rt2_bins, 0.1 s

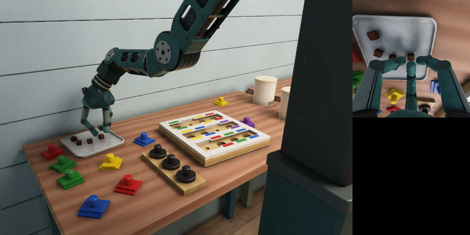R 552 210 35, 0 0 -100, -25 -97 0, 19, tips 0 -22 152, 18 11 153, 9 -5 135. Base. Camera -286 366 411, 82 -43 -37, -46 -89 0

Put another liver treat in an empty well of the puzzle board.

0 128 128 125 128 128 128 222 128 128 128 128 128 128 128 128 128 128 128 128
